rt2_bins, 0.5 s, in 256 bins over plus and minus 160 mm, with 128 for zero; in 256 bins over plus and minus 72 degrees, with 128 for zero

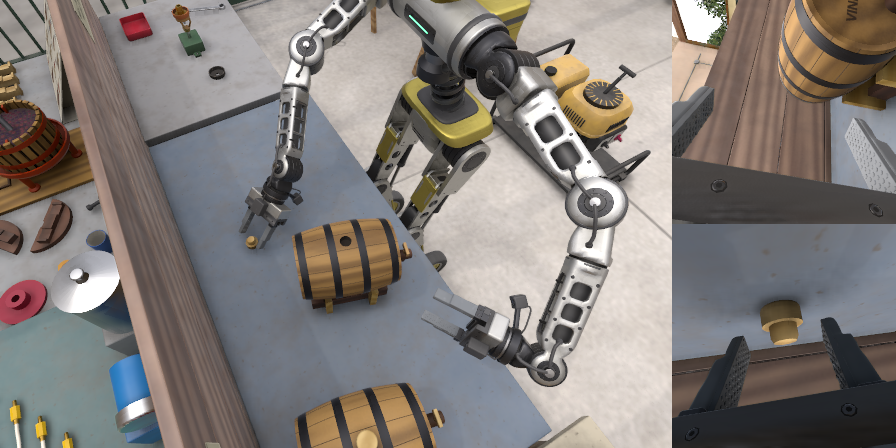R 619 102 814, 69 27 -67, -36 93 0, 60. L 363 511 991, 55 -83 0, 1 1 -100, 110. Base. Camera 626 641 1708, -21 -46 -86, -89 45 -1

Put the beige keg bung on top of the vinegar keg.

0 128 128 118 128 128 128 116 128 128 128 128 128 128 0 128 128 128
